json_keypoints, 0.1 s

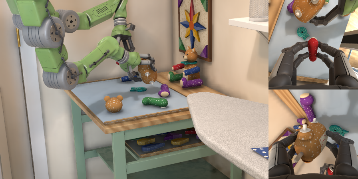R 598 147 115, 77 32 -55, -63 53 -58, 65, tips 19 -40 146, 18 42 146, -18 43 146, -18 -41 146. L 548 289 155, -11 -41 -91, -92 -31 25, 17, tips 19 15 145, 18 -18 145, -18 -18 146, -18 17 145. Base. Camera -137 -1600 577, 35 90 -28, 93 -37 -4
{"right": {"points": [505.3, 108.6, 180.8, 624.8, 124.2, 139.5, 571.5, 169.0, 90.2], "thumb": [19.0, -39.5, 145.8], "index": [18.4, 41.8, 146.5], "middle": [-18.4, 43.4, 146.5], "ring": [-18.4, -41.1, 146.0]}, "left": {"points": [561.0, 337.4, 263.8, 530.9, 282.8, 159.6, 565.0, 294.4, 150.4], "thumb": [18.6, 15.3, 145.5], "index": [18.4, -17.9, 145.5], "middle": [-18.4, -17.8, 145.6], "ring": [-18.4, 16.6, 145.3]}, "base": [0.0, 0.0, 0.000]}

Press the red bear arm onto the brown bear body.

{"right": {"points": [511.7, 103.5, 177.5, 628.3, 124.4, 137.5, 586.2, 164.0, 97.4], "thumb": [18.4, -6.0, 136.6], "index": [18.4, -10.7, 126.6], "middle": [-18.4, -8.4, 127.5], "ring": [-18.4, 9.1, 127.4]}, "left": {"points": [592.5, 314.0, 283.6, 564.4, 243.5, 190.0, 581.0, 254.2, 179.6], "thumb": [18.3, -15.3, 127.8], "index": [18.4, 24.9, 118.6], "middle": [-18.4, 26.0, 115.8], "ring": [-18.4, -25.2, 117.4]}, "base": [0.1, 0.0, 0.000]}
